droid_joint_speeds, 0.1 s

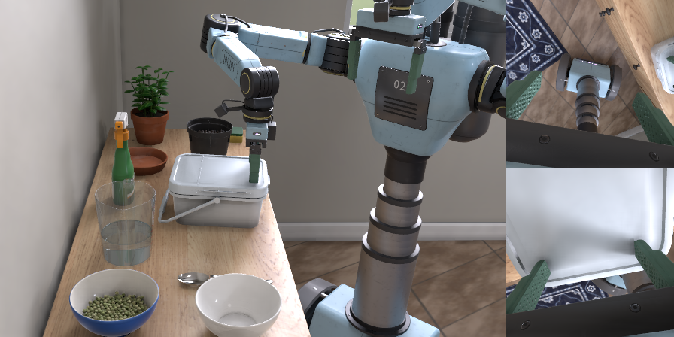R joints 102 50 -105 116 -86 81 -64, 397 -213 121, 0 0 -100, -77 -63 0, 102. L joints 131 20 -100 80 127 -102 60, 421 86 406, 0 0 -100, 0 -100 0, 110. Torso joints 234. Camera 1393 537 678, -73 -55 -41, -62 78 6

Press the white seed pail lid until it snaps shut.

[0.11, 0.04, 0.08, 0.01, 0.13, 0.12, -0.04, 0.07, 0.01, 0.01, 0.01, 0.03, 0.01, 0.00, 0.02, 0.00, -0.001]
